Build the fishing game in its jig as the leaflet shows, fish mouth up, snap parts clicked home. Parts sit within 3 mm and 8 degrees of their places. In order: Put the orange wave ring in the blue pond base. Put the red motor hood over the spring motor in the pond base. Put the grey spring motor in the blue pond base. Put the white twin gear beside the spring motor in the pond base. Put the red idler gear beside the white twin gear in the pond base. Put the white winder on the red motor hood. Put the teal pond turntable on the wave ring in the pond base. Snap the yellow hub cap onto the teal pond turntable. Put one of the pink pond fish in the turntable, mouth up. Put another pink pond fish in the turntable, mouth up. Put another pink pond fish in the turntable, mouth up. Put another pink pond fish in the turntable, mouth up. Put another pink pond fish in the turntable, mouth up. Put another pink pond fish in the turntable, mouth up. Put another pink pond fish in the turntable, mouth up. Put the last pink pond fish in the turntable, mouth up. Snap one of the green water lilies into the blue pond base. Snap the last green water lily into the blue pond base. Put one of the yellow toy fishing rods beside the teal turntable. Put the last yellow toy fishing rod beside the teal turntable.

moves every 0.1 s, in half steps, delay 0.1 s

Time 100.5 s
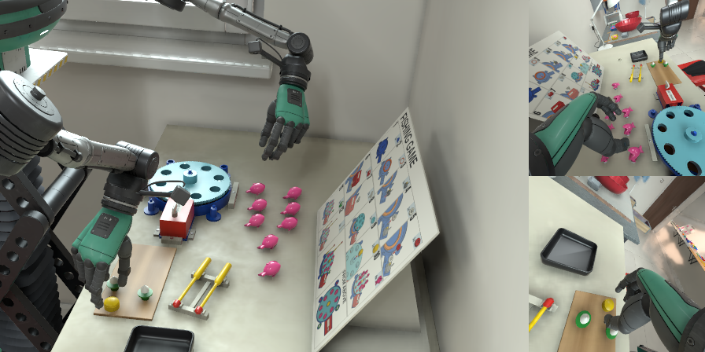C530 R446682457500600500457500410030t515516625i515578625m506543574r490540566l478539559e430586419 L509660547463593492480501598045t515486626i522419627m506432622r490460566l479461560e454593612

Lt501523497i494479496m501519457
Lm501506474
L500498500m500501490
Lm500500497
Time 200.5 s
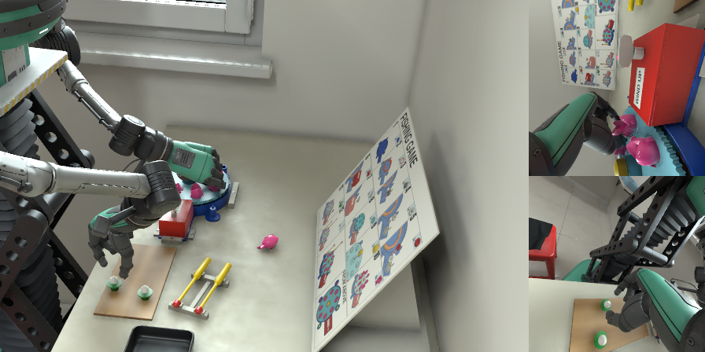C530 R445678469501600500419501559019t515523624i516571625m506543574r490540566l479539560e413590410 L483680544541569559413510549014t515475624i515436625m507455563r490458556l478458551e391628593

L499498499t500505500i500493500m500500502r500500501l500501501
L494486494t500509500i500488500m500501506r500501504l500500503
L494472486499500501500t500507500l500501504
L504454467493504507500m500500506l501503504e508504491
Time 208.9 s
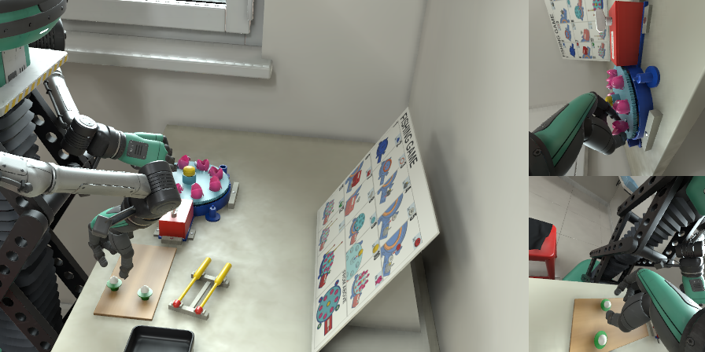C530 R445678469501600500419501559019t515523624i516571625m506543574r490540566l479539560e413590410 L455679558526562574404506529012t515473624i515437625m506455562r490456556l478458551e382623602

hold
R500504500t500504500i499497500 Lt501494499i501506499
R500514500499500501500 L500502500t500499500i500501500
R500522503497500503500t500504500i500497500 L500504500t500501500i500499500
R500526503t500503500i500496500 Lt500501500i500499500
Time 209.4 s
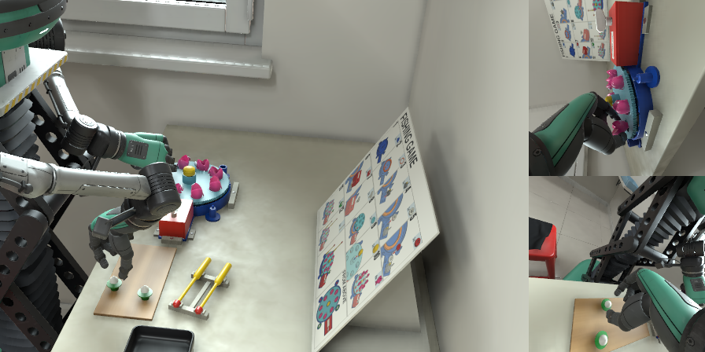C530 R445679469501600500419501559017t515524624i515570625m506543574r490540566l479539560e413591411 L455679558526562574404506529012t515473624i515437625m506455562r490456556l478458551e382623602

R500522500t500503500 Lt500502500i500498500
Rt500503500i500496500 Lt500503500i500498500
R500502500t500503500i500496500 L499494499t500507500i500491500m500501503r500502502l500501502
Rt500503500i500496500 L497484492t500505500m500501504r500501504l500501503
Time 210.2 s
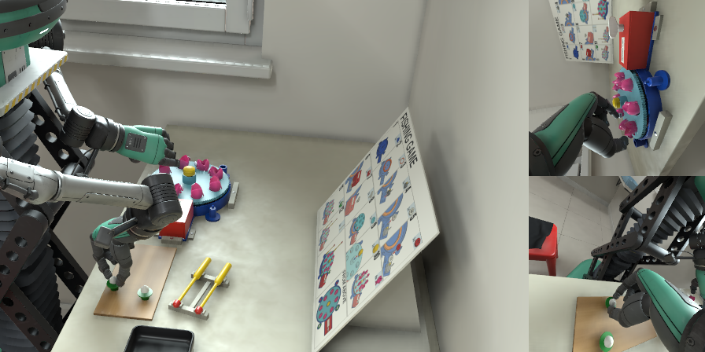C530 R445684469500600499419500559004t515532624i516561625m506543574r490540566l479539560e414593413 L455672556527563573405505531024t515480624i515426626m506456569r490459562l478460556e381623602

R501496504t500502499i500498499r500500499 L571422531489540526500r500500502e546470584
R503486511t500506498i500494498m500500498r500500498l500500498 L592442543487546527500m500500502
R504476530t501510497i501490497m500500497r500500497 L605462547486546528500r500500501l501500501
R508468558t501510497i502490497m500500497r500500497l501500497 L609478549486546528500r500501501
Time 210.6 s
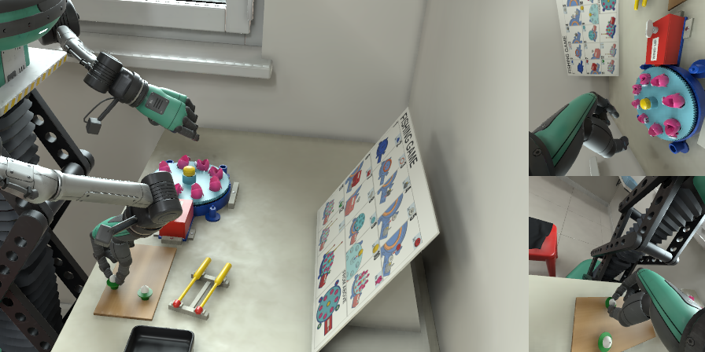C530 R445683470500600499419500559003t515533624i516559625m506544574r490540566l479539559e414593413 L468657560533572560416493555025t515481624i515426626m506456573r490459565l478460558e389617617

R511466586t501511497i502490497m500500497r500500497e538508527 L606488549486546528500
R512468607501500499500m500500497r500500497l501500498e548514542 L598498546485542527500r500501501l500501501
R514474617m500500497r500500497l500500498 L582506539486534523500
R512478622t501509498i501491497m500500497r500500497l500500498 L548514525490522516500
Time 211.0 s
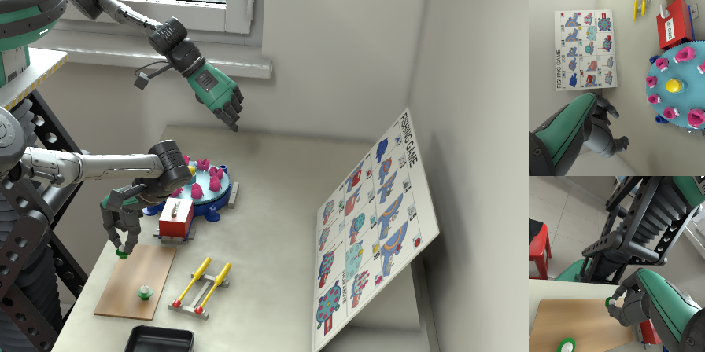C530 R447676487500600499419501559001t515534624i516558625m506544570r490540562l479539556e421595418 L490655569535584542441485580025t515481624i515426626m506456574r490460566l479460559e407604633

R511484620t500505499i500495498m500500497r500500497l500500498 L517522511494512509500
R511486620t500504499i500496499m500500497r500501498l500501498 L503516503497506503500
R511492617t501505499l500501499 L500508500499502501500
R512498610t501506498i501494498r499502500l500501500
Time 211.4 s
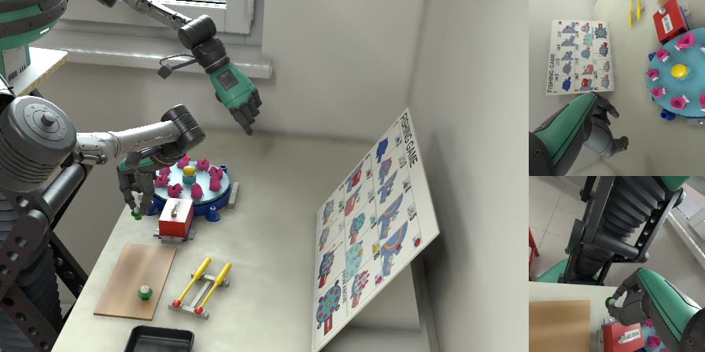C530 R450673512500600499419500559002t515534624i516559625m506544566r490540559l479540553e432600433 L497658572533588534452485587025t515481624i515426626m506456574r490460566l478461560e412600636

R509504593t501508498i501492498r499502499l500501500
R506508562501500499500t501509497i501491497m500501499l500501499
R503510531t501510497i501490497m500501498r500501498
R501508510t501508498i501492497l500501499 L499498499
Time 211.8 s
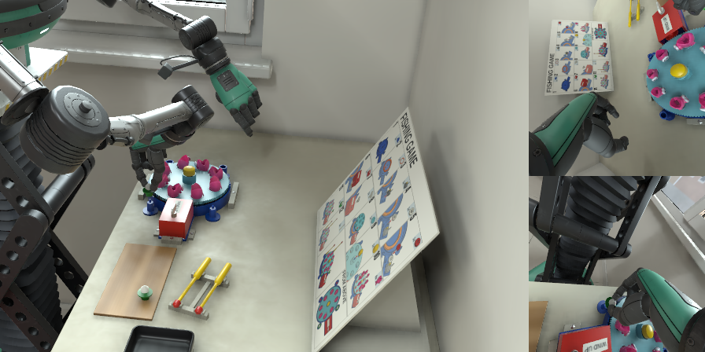C530 R452673530500600499419500559002t515534624i516559626m506544565r490542558l478541553e438603449 L497659572533588533452485587025t515481624i515426626m506456574r490460566l478461560e413600636

R500504503t501505499i501495498l500500499
Rt501504499i501496499m500500501r500500501l501500500
Rm500499502l501499501
Rr500499502l501499502
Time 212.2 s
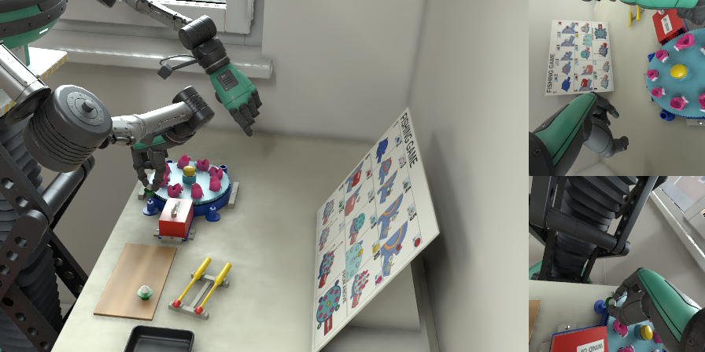C530 R452674533501600500419500559003t516534624i516559625m506545564r490543557l478542551e438603451 L496658571533588533452485587025t515481624i515426626m506456574r490460566l478461560e412600636

Rm500499502
R499504499
R497510500
R497516500499500501500
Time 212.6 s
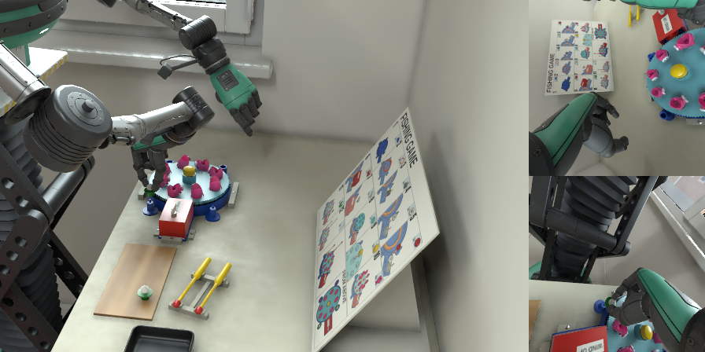C530 R452675533501600500419501559002t516534624i516559626m507544566r490542559l479541553e438603451 L497658572533588533452485587025t515481624i515426626m506456574r490460566l478461560e412600636

R499516501
R500512500
R500506497
R499502496
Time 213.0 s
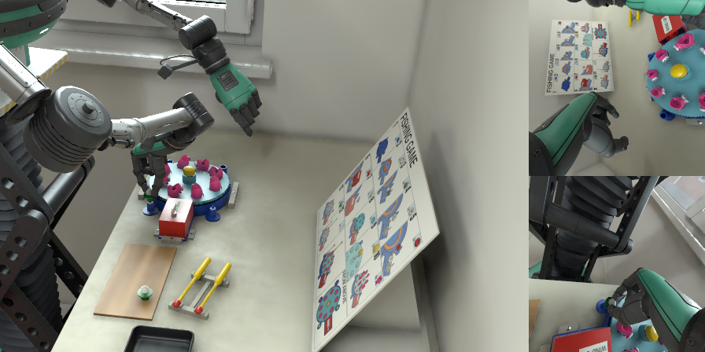C530 R452678533500600499419500559002t516534624i516559626m507544566r490542559l479541553e437604452 L497658572533588533452485587025t515481624i515426626m506456574r490460566l478461560e412600636

R500500497
R503500500
R503500503
R501500504
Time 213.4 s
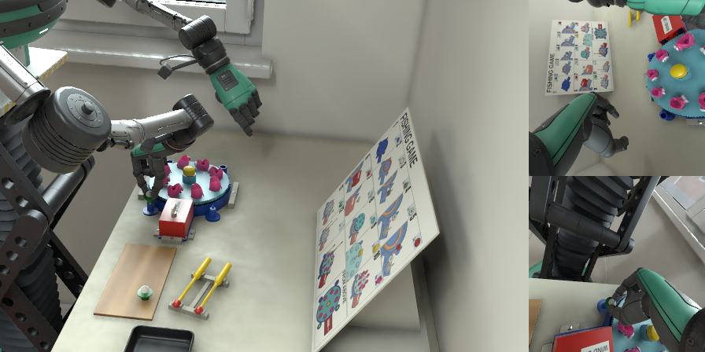C530 R452678533500600499419500559002t516534624i516559626m507544566r490542559l479541553e437605452 L496658572533588533452485587025t515481624i515426626m506456574r490460566l478461560e412600636

R500500506t500505499i500494498r500500501
R499500504
R496500501
hold
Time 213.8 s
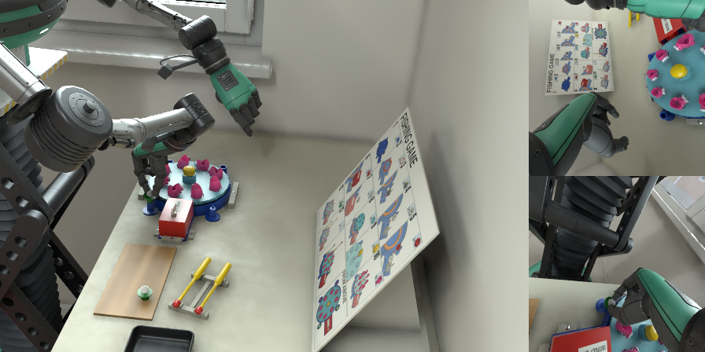C530 R452678534500600499419500559002t516534624i516558625m507544566r490542559l479541553e437605453 L497658572533588533452485587025t515481624i515426626m506456574r490460566l478461560e412600636

R496502499
R494502497
R496500496t500506498
R499502496t501507498i501494498r500500499
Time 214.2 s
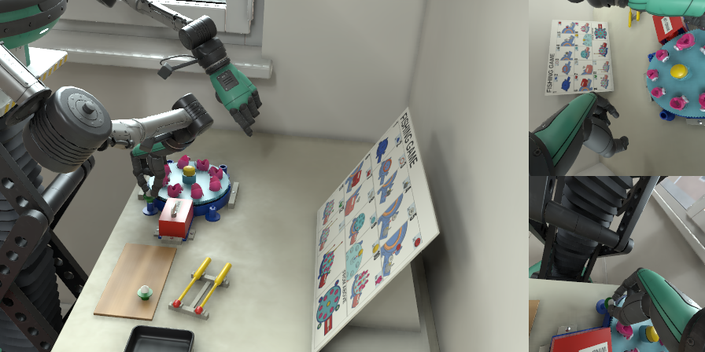C530 R451678533500600499419501559001t515534624i516558625m507544566r490542560l479541554e437605452 L497658572533588533452485587025t515481624i515426626m506456574r490460566l478461560e412600636

R501504499t501508498i501492498m500501499l500500499
R503504500t502509497i502491497m500501498r500501498
Rt502510497i502490497m500501498r500501498l500501498
Rt502511497i502489496m500500498r500501498
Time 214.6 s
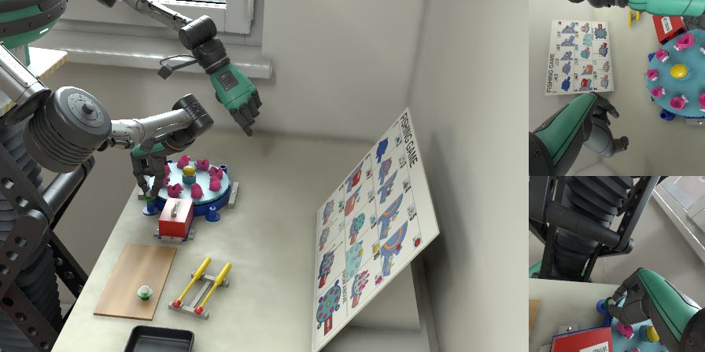C530 R452678533500600499419500559001t515535624i516558625m507544565r490542558l479541553e437605452 L496658572533588533452485587025t515481624i515426626m506456574r490460566l478461560e412600636

Rm500500498
hold
R500500500r499500499
R500492500
R499484499
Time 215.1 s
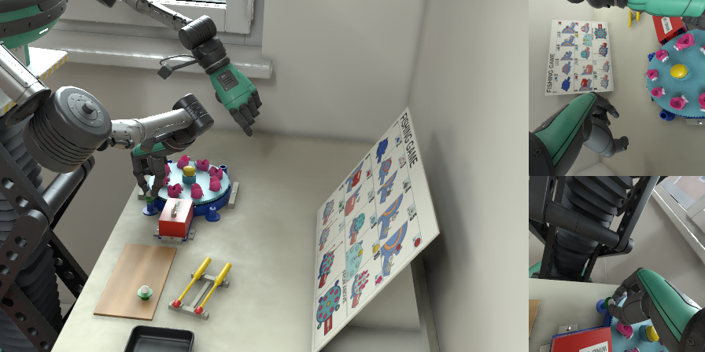C530 R452678533500600499419500559001t515535624i516558625m507545563r490543556l478542551e437605452 L496658572533588533452485587025t515481624i515426626m506456574r490460566l478461560e412600636

R500480497t501505499i500496499
R501482499m500500502r500500501l500500501
Rt500501500i500499500r500500502
R500496500t499496502i499505502m500499508r501498507l501498506
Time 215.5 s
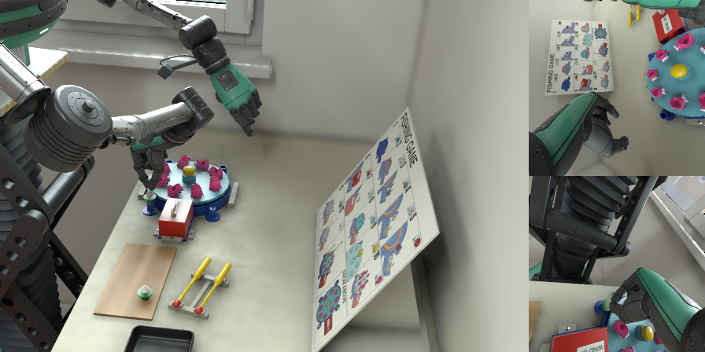C530 R452674533500600499419500559000t516541623i517552624m507545564r490542557l478542552e438603451 L497658572533588533452485587025t515481624i515426626m506456574r490460566l478461560e412600636

Rt500501501i500501502m499499510r500498509l501497508
Rt500503501i500499501l501498506
Rt500494500i499506500m500500503r500500502l500500502
R500502500t500490500i499509500m500500501r500500501l500500501
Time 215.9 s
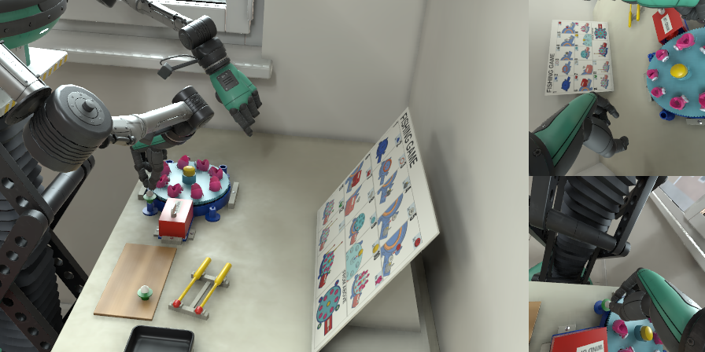C530 R452674533500600499419500559000t515540625i516554626m506543574r490540566l479539559e438603451 L497658572533588533452485587025t515481624i515426626m506456574r490460566l478461560e412600636

R500506500501500499500
R499508501
R500510500
R500512500
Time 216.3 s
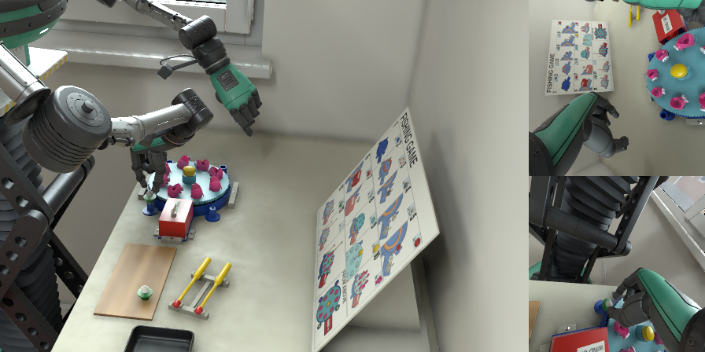C530 R452675533501600500419500559007t515531624i516562626m506543574r490540566l478539560e437604451 L497658572533588533452485587025t515481624i515426626m506456574r490460566l478461560e412600636

R500512500
R500508500
R500506500
hold
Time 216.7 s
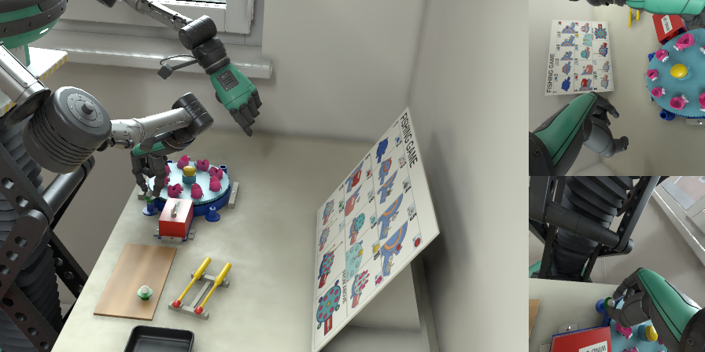C530 R452678533501600500419501559007t515530624i516563626m506543574r490540566l478539560e437604452 L497658572533588533452485587025t515481624i515426626m506456574r490460566l478461560e412600636

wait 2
Rt500502499i500497499
R500500500t501512497i502487496m500500498r500500498l501501498
Rt500502500i500498500m501500500r501500500l501500500
Rt501511497i502490497m500500499r500500499l500500499
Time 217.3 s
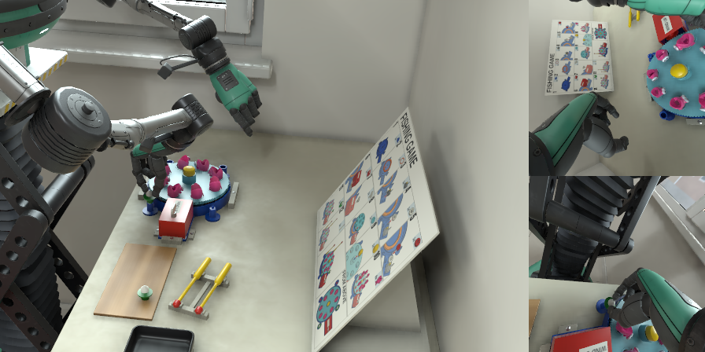C530 R452678533501600500419501559002t516534623i516558625m506543574r490540566l479539560e437605452 L497658572533588533452485587025t515481624i515426626m506456574r490460566l478461560e412600636

Rt500504499i500496499m500500498r500500498l500500498
R500502500t500505499i500495499
R500506500m500500498
R500514500i501494498r500500499
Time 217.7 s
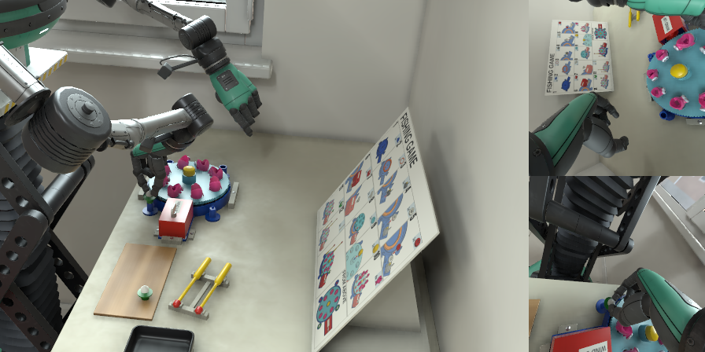C530 R452678533501600500419501559001t515535624i516558625m506544572r490540564l479539557e437605452 L496658572533588533452485587025t515481624i515426626m506456574r490460566l478461560e412600636

R499520499m500500499l500501499
R499526499t501506498m500500498r500501498
R500524497t502508498i501493498m500500497r500501498l500501498
R499526496i501493498m500500497r500500497l501501498 L500500500
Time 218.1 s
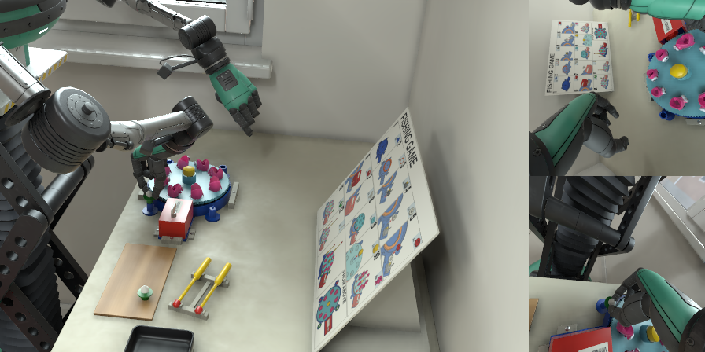C530 R452680534501600500419500559002t514533624i516557625m506544570r490541562l479540556e437605453 L496658572533588533452485587025t515481624i515426626m506456574r490460566l478461560e412600636

R500528494t501511497i501492497m500500497r500500497l500501498
Rt502512497i502491497m500500497l500501498
Rt502513496i502490496r500501498l500500498
R500528494t502514496i502488496m500501498
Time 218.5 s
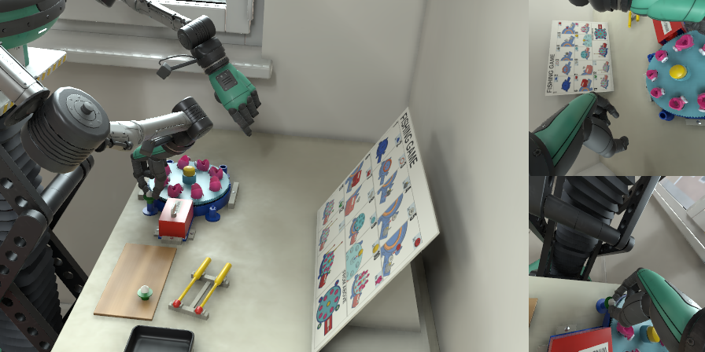C530 R452680534501600501419500559002t515533624i516557624m506544566r490541559l478541554e437605453 L496658571533588533452485587025t515481624i515426626m506456574r490460566l478461560e412600636

Rt502515495
Rt502517495i502486495
R500532494t502518494i502485494m500500501
Rt502519494i503484494
R499534493t502520493i503483493m500499500
hold
R500536492497500500500t503522492i504481492m500500499r499501499
hold
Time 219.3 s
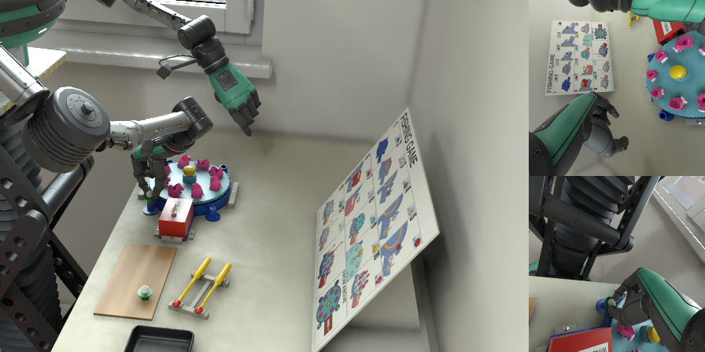C530 R452680534501600501419500559002t514533624i516557624m507544565r490542558l478541552e437605453 L496658572533588533452485587025t515481624i515426626m506456574r490460566l478461560e412600636

R497536489t502523492i501479491m500501498r500501498l500501499
Rt502521492i494483493
Rt505508497i496492497
Rt506487505i497513505m500498508r500498507l501498506
